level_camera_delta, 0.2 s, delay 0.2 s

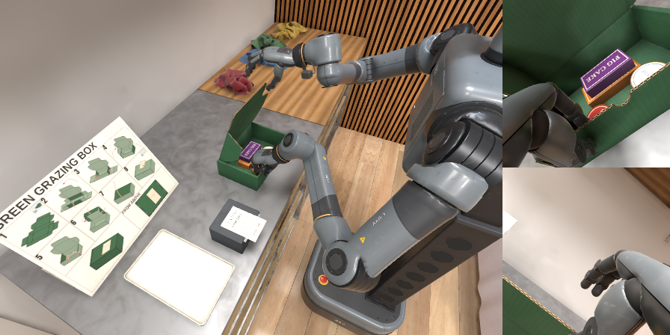R 24 428 759, -45 87 19, -80 -49 36, 62, tips 17 8 123, 27 85 125, 6 86 124, -16 87 121. L 44 707 609, -1 100 -1, 88 0 -47, 0, tips 17 -40 123, 24 -53 124, 6 -53 124, -14 -42 56. Base. Camera 1555, 0 75 67, 100 1 0

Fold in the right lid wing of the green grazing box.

R456526527501500501499t500500500i500500500r500499500 L499509499499499499501t506471485i499512495m500514493r500500500 B500500500
